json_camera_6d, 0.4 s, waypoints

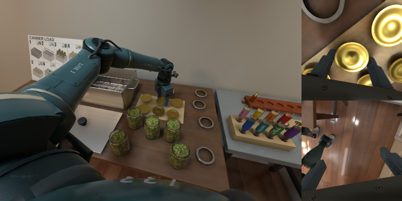R 452 157 226, -1 73 68, 99 -10 12, 110. L 67 -4 722, 0 73 69, 44 62 -65, 65. Base. Head 33 43. Camera 519, 0 -73 -68
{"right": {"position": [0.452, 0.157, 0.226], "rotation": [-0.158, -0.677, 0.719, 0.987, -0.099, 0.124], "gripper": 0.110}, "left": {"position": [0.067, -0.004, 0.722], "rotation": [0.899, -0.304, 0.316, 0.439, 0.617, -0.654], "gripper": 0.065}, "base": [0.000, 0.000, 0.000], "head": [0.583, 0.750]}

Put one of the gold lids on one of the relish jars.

{"right": {"position": [0.452, 0.157, 0.226], "rotation": [-0.166, -0.681, 0.713, 0.986, -0.100, 0.134], "gripper": 0.110}, "left": {"position": [0.067, -0.012, 0.712], "rotation": [0.899, -0.304, 0.316, 0.438, 0.617, -0.654], "gripper": 0.050}, "base": [0.000, 0.000, 0.000], "head": [0.580, 0.750]}
